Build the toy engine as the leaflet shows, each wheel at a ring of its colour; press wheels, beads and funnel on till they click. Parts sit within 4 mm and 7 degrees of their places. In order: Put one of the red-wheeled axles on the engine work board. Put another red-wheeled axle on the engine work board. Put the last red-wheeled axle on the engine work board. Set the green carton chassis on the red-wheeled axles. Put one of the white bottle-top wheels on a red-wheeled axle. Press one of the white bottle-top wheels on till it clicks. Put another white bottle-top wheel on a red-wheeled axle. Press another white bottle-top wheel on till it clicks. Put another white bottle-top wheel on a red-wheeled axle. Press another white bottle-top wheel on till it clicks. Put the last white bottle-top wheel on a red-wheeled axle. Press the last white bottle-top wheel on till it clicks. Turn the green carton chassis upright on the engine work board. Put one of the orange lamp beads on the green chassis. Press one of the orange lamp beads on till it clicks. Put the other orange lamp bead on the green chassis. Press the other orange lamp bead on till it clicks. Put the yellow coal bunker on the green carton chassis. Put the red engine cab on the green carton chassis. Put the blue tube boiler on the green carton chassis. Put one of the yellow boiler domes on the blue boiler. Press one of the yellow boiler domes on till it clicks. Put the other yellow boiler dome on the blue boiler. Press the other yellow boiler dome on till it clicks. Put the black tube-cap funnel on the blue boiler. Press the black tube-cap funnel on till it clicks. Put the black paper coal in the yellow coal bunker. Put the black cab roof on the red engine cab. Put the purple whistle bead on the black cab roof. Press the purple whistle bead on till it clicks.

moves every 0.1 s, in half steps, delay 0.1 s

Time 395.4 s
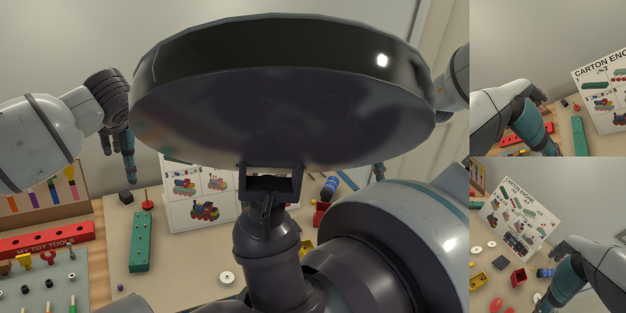C535 R585647454500600501447499585119t521486652i530630654m506630655e636514359 L432635433500600500553500415119t522514652i530370654m506370654e364606332

hold
B499498499
B497494495
B494487490
B491480485
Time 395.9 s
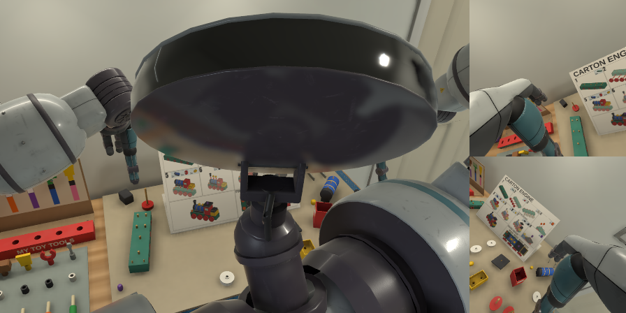C535 R588646453501600501448500586119t521486652i530630654m506630655e637514359 L434635434500600500552500415119t522514652i530370654m506370654e366606333

B488475480
B485471477
B484467474
B483465473
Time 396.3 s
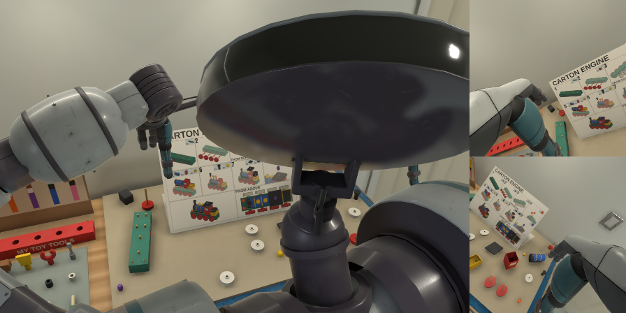C535 R610647450500600501453500588119t521486652i530630654m506630655e652514353 L456635440500600500547500412119t522514652i530370654m506370654e379606343

B482465472
B483465473
B484467474
B485470476
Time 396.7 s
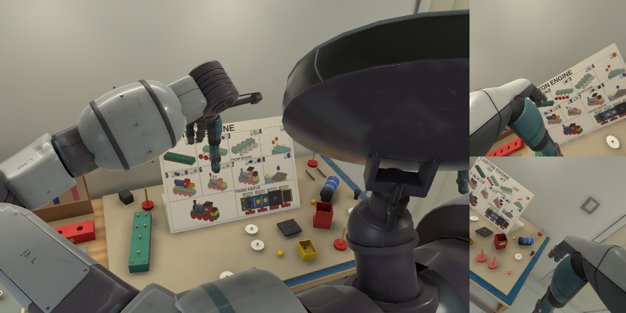C535 R640647444500600501461499592119t521486652i530630654m506630655e673514344 L485635447500600500539500408119t522514652i530370654m506370654e400606356

B487474479
B490479484
B493486489
B496492493
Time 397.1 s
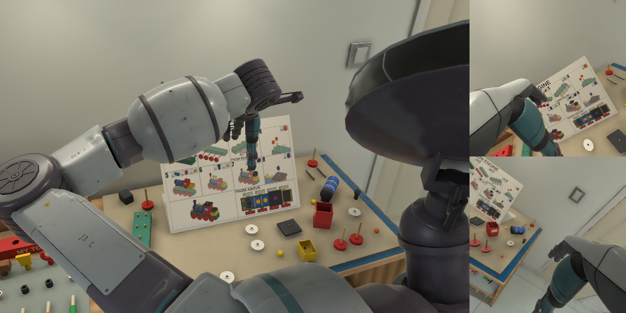C535 R660647439500600501466499594119t521486652i530630654m506630655e689514336 L506634449499600500534500406119t522514652i530370654m506370654e417606365

hold
hold
hold
hold
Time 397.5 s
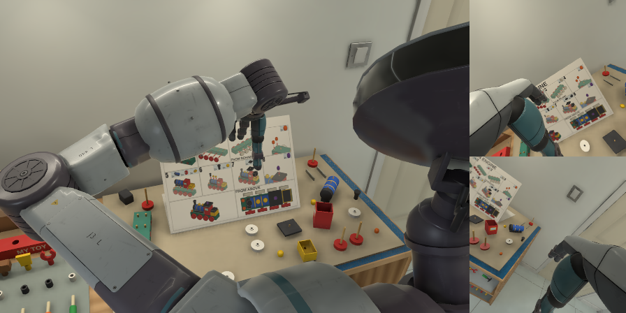C535 R662647438500600501467499594119t521486652i530630654m506630655e692514334 L508635450500600500534500406119t522514652i530370654m506370654e421606366

hold
hold
hold
hold
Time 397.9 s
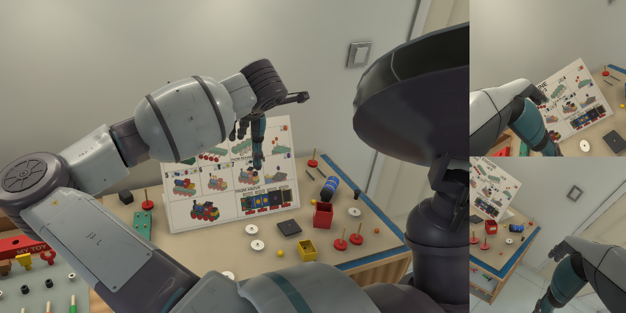C535 R662647438500600501467499594119t521486652i530630654m506630655e692514335 L508635450500600500533500406119t522514652i530370654m506370654e420606366

hold
R500504504500498504500
R503508510500498509500
R508514518501496518500e572570485
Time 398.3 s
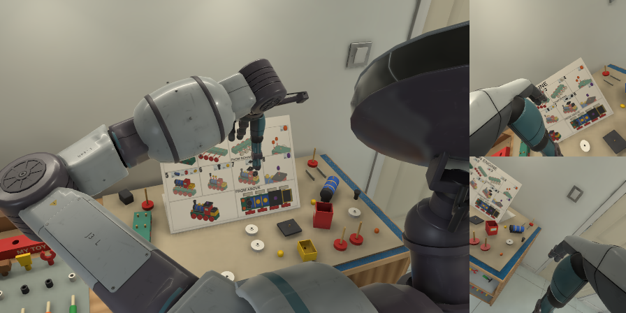C535 R662647438499600501466499594119t521486652i530630654m506630655e694515334 L508635450500600500533500406119t522514652i530370654m506370654e420606366

R510520526502494524500e594602479
R509524532502492529500e605628477
R510526534503492530500e599642480
R505526534506494531500
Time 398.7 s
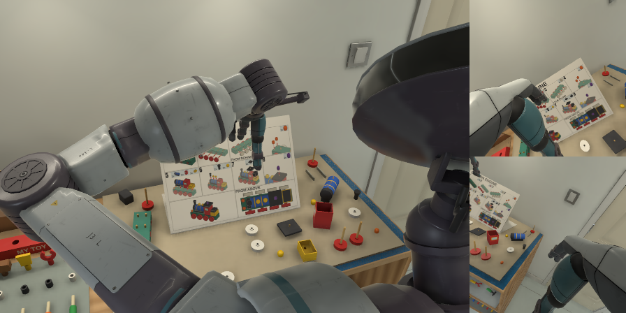C535 R663651444481598502463491592119t521486652i530630654m506630655e711535330 L508635450500600500533500406119t522514652i530370654m506370654e420606366

R498526533506494531500
R487524535509494527500
R471520535514498524500
R457516534517502522500
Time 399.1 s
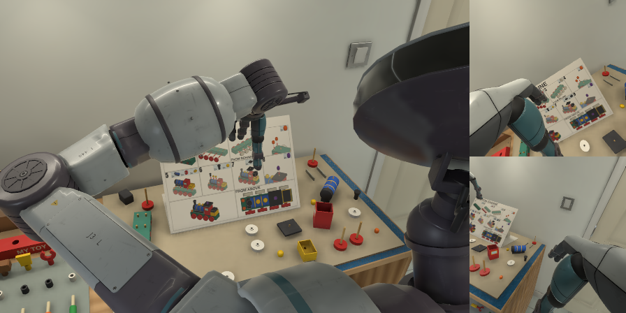C535 R661656452458591507463475589119t521486652i530630654m506630655e728570329 L508635450500600500533500406119t522514652i530370654m506370654e420606366

R441512529522508518500
R430508526526512513500
R429504522527512510500
R436502518523510508500
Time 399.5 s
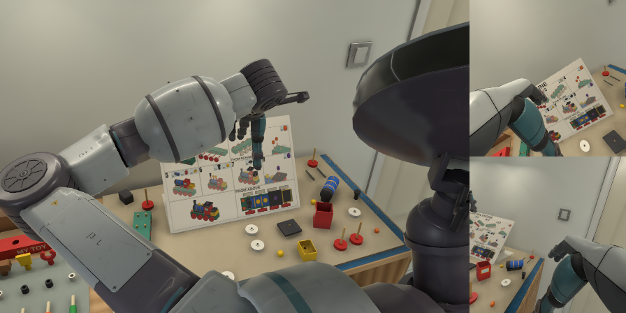C535 R647658459450583525472457586119t521486652i530630654m506630654e732586330 L508635450500600500533500406119t522514652i530370654m506370654e420606366

R444504515520510507500
R443504516520510507500
R426504519522510506500e503572533
R411504521522508506500e495560560
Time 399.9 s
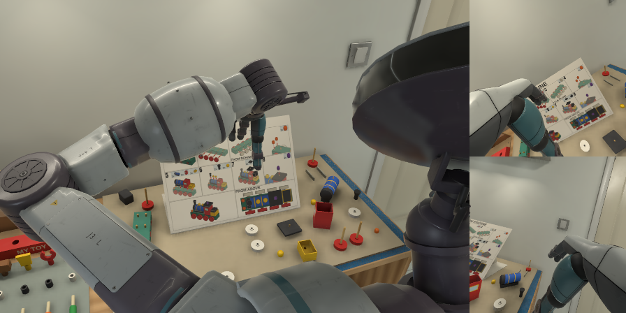C535 R636658463448576539480445581119t521486652i530630654m506630654e733598332 L508635450500600500533500406119t522514652i530370654m506370654e420606366

R397502517516504500500e490522584
R393500510508498493500e486500593
R400500502498494488500e482490593 Le500500500
R408498497488490484500e479492585 Le500500500
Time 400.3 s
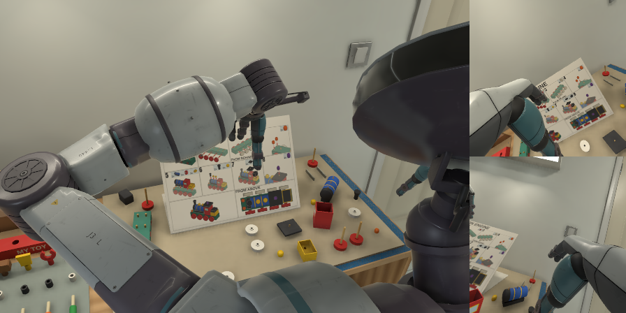C535 R612659466450574546478439576119t521486652i530630654m506630654e731604353 L508635450500600500533500406119t522514652i530370654m506370654e421606366

R411496493485488481500
R415496493485486481500
R418496494485486481500
R410496491484484479500
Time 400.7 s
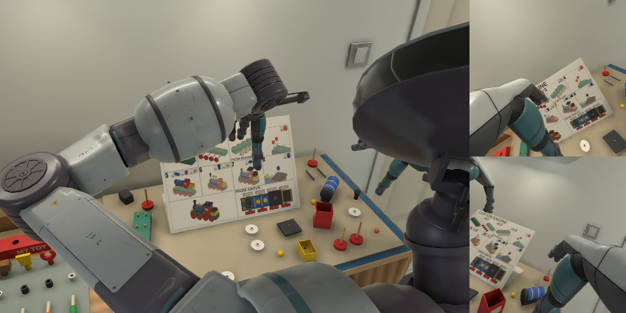C535 R597658465457583534466450579119t521486652i530630654m506630654e727605366 L508635450500600500533500406119t522514652i530370654m506370654e421606366

R396496490482482476500
R386496489480480472500
R381496489477480472500
R390496489479482475500
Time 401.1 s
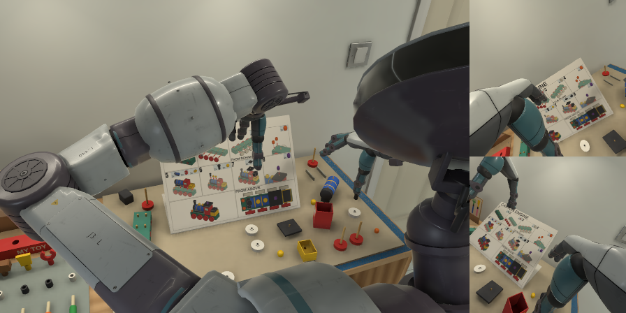C535 R575658462469594517448469580119t521486652i530630654m506630654e716611389 L508635450500600500533500406119t522514652i530370654m506370654e421606366

R406496492483484478500
R429496492487488482500e424498580
R451496495491492489500e446492554
R473498497496496493500
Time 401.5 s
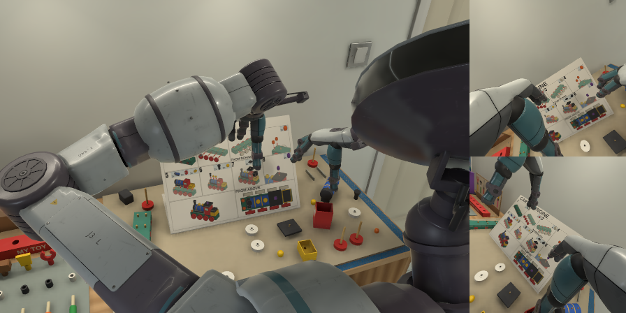C535 R556658460484599502436488576119t521486652i530630654m506630654e695612414 L508635450500600500533500406119t522514652i530370654m506370654e421605366

hold
R498498501
hold
hold
Rm500499500
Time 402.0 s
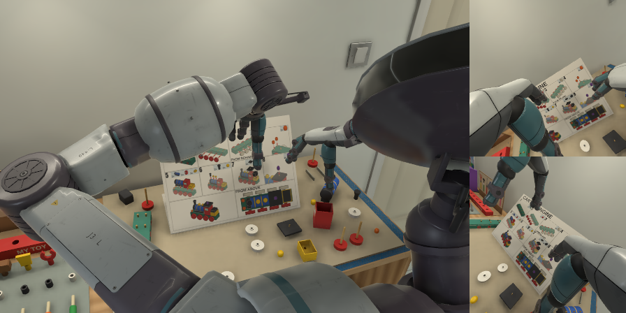C535 R555658460485599501436489576119t521486652i530630654m506630654e693612416 L508635450500600500533500406119t522514652i530370654m506370654e421606366

Ri497500500m500482500
Ri494500500m501443481
Ri493500499m502433457
Ri494500499m502447443
Rm502478457
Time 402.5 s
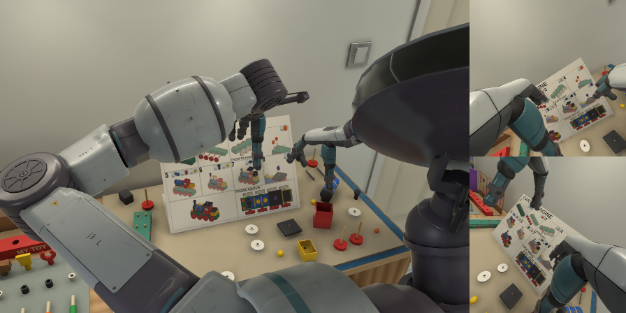C535 R555658460485599501436489576091t521486652i524629653m507567625e693612416 L508635450500600500533500406119t522514652i530370654m506370654e420606366

Ri499500500
Rm500499493
hold
hold
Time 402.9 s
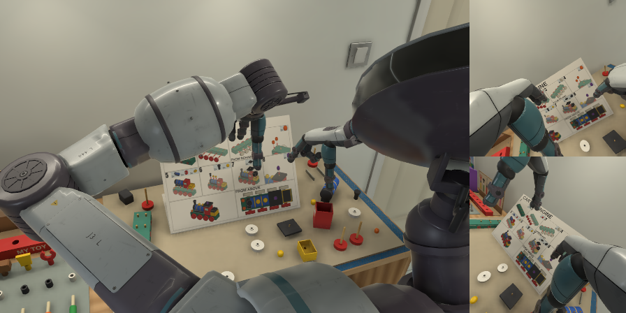C535 R555658460485599501436489576085t521486652i522629653m508555593e693612416 L508635450500600500533500406119t522514652i530370654m506370654e420606366

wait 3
R506504494500494500500t500502501i500491502
R514510488501488502500t500506502i500488502
R525518479503480501500t500509501i500486501
R534522471504472500500t500511501i500488500
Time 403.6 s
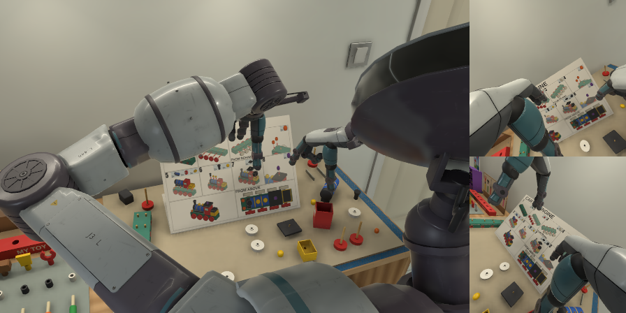C535 R556659459485599501432489573080t522488652i522622654m508555593e695613414 L508635450500600500533500406119t522514652i530370654m506370654e420606366

R539526467505464497500t500511500i500489500
R540528466503462498500t500510500i500490500
R540530466503462498500t500510500i500489500
R543528466504464500500t500511500i500489500
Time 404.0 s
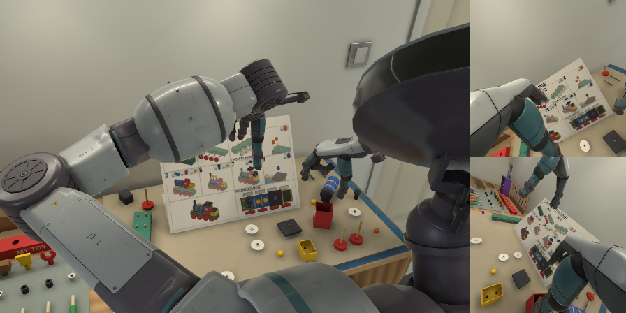C535 R565665451486599501415488552056t522503654i522605655m508555593e705613404 L508635450500600500533500406119t522514652i530370654m506370654e420606366

R542528465504464500500t500510500i500489500
R540530466503464498500t499510500i500489500
R537530468503464498500t500510500i501489500
R534532471503468498500t500510500i501489500
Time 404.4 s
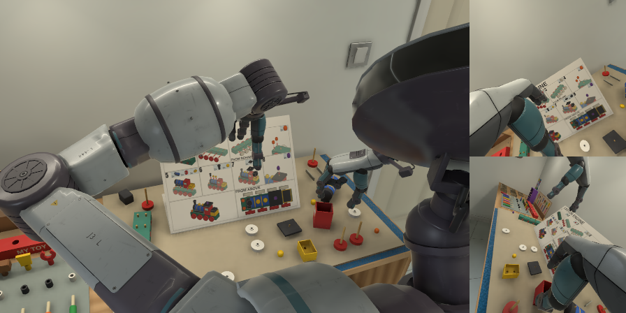C535 R573671444487599502404487527037t521516654i522592655m508554593e711613396 L508635450500600500533500406119t522514652i530370654m506370654e420606366

R525530479502478499500t500510500i501490500
R515524487499486498500t500510500i500495500e507498492
R508516493t500511500i500497500e500496500
R502508499t500503499i500497499
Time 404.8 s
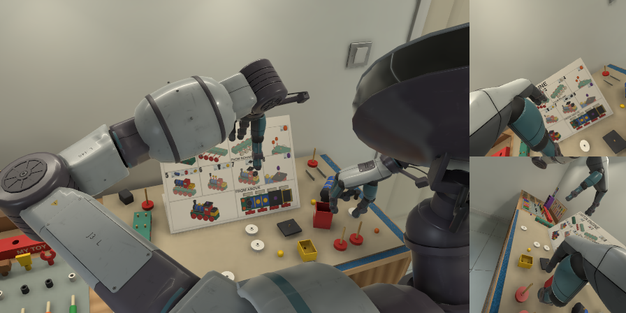C535 R578677440488599501401488512020t521527654i523582655m508554593e713612393 L508634450500600500533500406119t522514652i530370654m506370654e420605366

R500504500500500500500t501514497i502484496m500500497
R498498501t500502500i500499500m501500500
Rt500503500m500500501
Rt500504499i500499500m500500501
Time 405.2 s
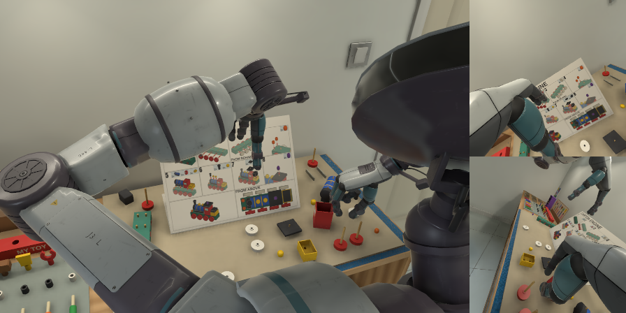C535 R578678440488599501401488512007t522536653i524574653m509554592e713613393 L508635450500600500533500406119t522514652i530370654m506370654e420606366

R500502500t500500501i500504501m500500501
R502506496500496500500
R504514491501492497500t499497501i499505501
R506522485501492497500
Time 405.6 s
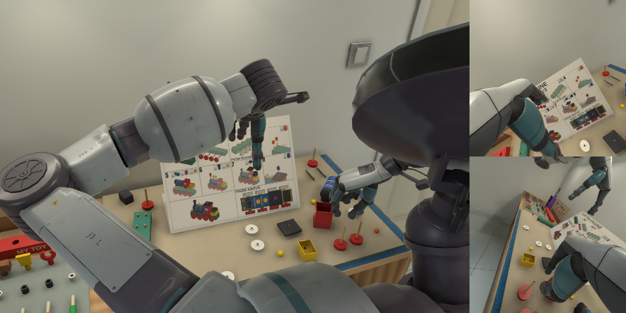C535 R578678439488599501401488510010t522536653i524580655m509554593e713613393 L508635450500600500533500406119t522514652i530370654m506370654e420606366

R505530484500494500500
R502532483500496500500
R500528484
R499520489
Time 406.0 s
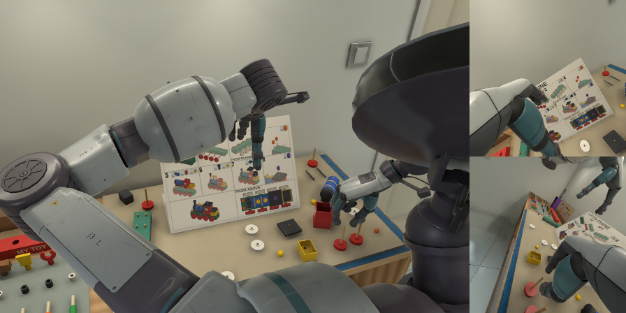C535 R579684436489599501401489506011t521535653i523580655m509554593e713614393 L508635450500600500533500406119t522514652i530370654m506370654e420606366

R500512496
R499506498
hold
hold
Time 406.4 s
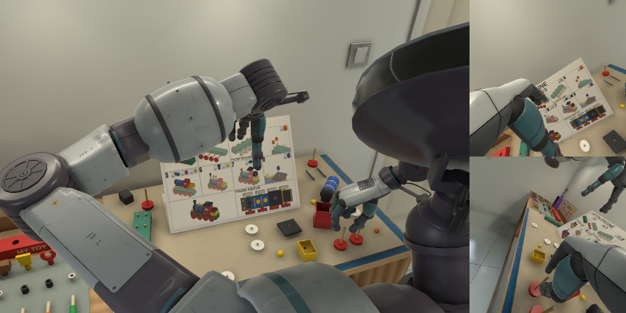C535 R579687434489599501401489506011t521535653i523580655m509554593e713615393 L508635450500600500533500406119t522514652i530370654m506370654e420606366

hold
Lm500501500
Li498500500m500518500
Li495500500m501556481
Li493500499m502567457
Li494500499m502553443
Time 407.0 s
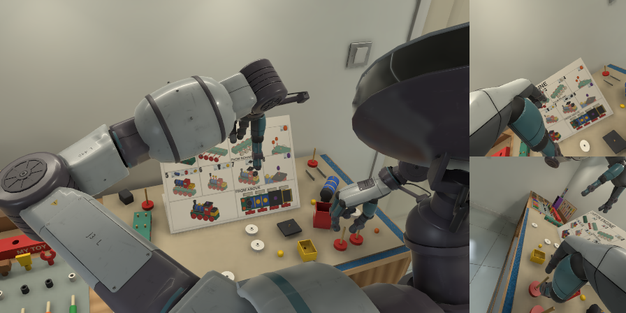C535 R579687434489599501401489506011t521535653i523580655m509554593e713615393 L508635450500600500533500406103t522514652i527371653m506409646e420606366

Lm502523457
hold
Lm500501493
Lm500500498
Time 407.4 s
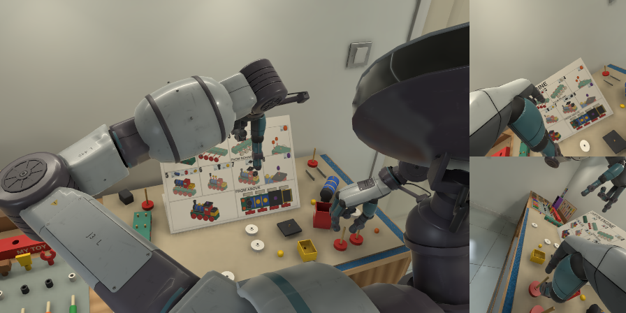C535 R579687434489599501401489506011t521535653i523580655m509554593e713615393 L508635450500600500533500406085t522514652i522371653m508446595e420606366

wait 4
Rt500502500i500498500 Lt500498501i500509502
Rt500505500i500496500 Lt500495501i500513502
Rt500505500i500495500 Lt500492501i500515501
Rt500505500i501495500 Lt500489501i500512500
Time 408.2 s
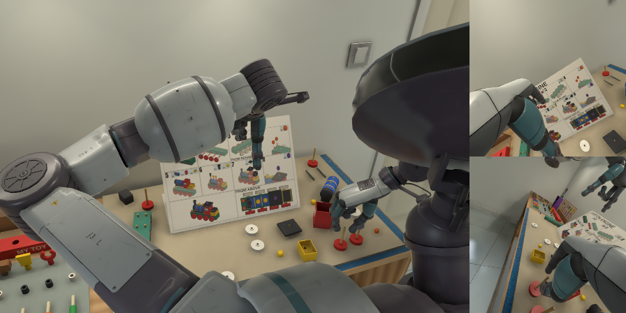C535 R579687434489599501401489506009t521537653i523578655m509554593e713615393 L508635450500600500533500406080t522512652i522378654m508446593e420606366

Rt500504500i501495500 Lt500488501i500510500
Rt500504500i501495500 Li500510500
Rt500504500i500495500 Lt499495498i499511500
Rt500504500i500495500 Lt499494499i499511500
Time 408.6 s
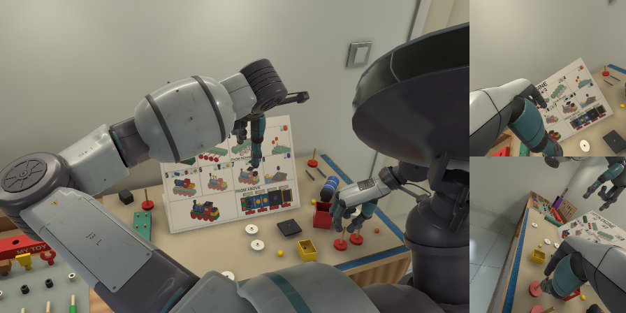C535 R579687434489599501401489506000t521543653i524572655m509554593e713615393 L508635450500600500533500406059t522499654i522393654m508446593e420606366

Rt500505500i501495500 Lt500492499i500511500
Rt500505500i501495500 Lt500490500i501511500
Rt500503499i500497499m500500499 Lt500489500i501511500
Rt501506497i501494497m500500496 Lt500488500i501511500
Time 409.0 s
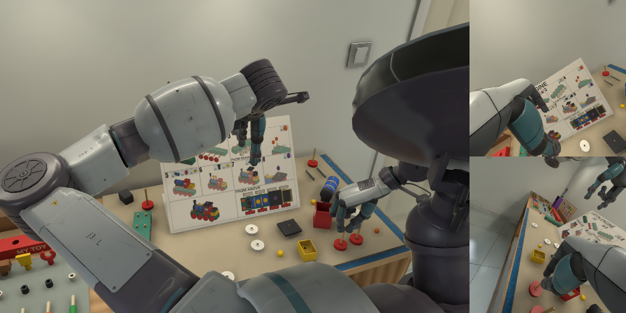C535 R579687434489599501401489506000t521546654i525568656m509554593e713615393 L508635450500600500533500406041t521489653i522408654m508446593e420606366

Ri501493497 Lt500488500i501510500
Rt501508498i502492498m500500496 Lt500489500i500504500
Ri501492498m500500496 Lt500490500i500503500
Rm500500496 Lt500490500
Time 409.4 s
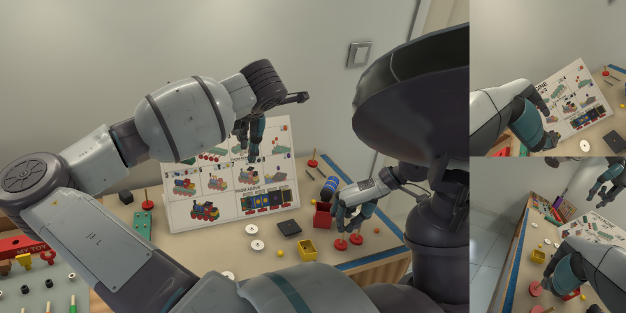C535 R579687434489599501401489506000t522547653i525567655m509554589e713615393 L508635450500600500533500406022t521475653i523418655m508446593e420606366

Rm500500496 Lt500501500i500501500
Lt501498499i501505499m500500498
Rm500500496 Lt500499500i500501500m501500500
Lt500496500m500500501
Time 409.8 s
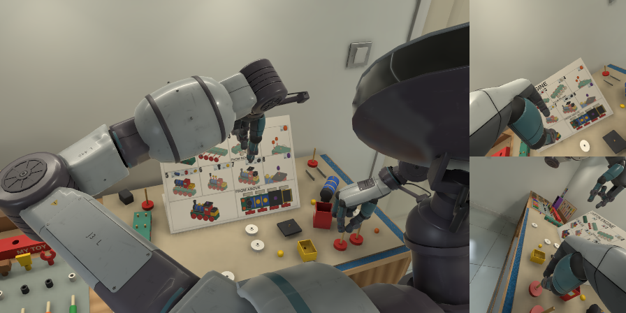C535 R579687434489599501401489506000t521547653i525567655m509555584e713615393 L508635450500600500533500406018t521471653i523420654m508446593e420606366

Rm500500496 Lt500497501m500500501
Lt500496500
Rm500501497 Lt500498500i500502500
Lt500495499i501506499m500500497
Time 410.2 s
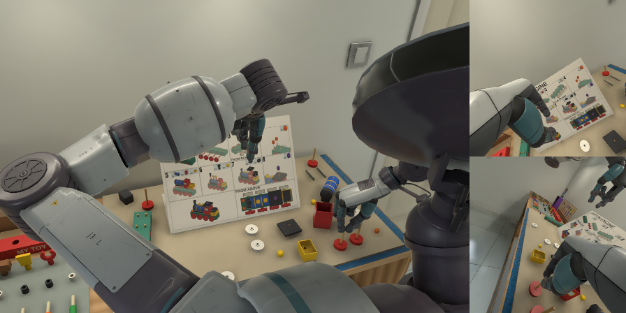C535 R579687434489599501401489506000t521547653i525567655m509555580e713615393 L508635450500600500533500406013t521467653i523420655m509446593e420606366

R500498500 L500498500t500499500i500499500m499500500
R500490500 L500486500500502500500t500499500m500500501
R500480500500498500500 L498472501
R493466499500494500500 L488460502502504499500
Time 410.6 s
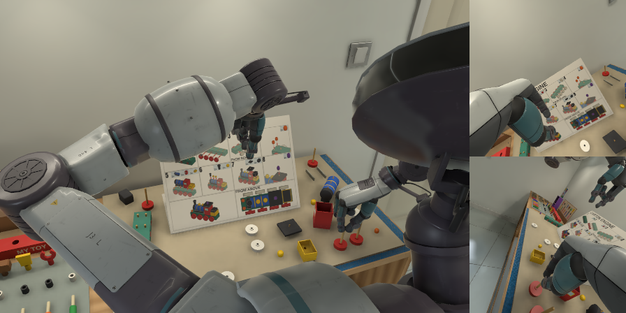C535 R579685435489599501401489506000t521547653i525567655m509556578e713614393 L508633450500600500533500406011t522464653i523420654m508446593e421604366

R482458501500490500500 L472454507503508501500
R460454502500486500500 L450452512503510501500
R440458504499482498500e455500558 L428460520502510499500e470482459
R418468505500478500500e436504578 L409472526502510499500
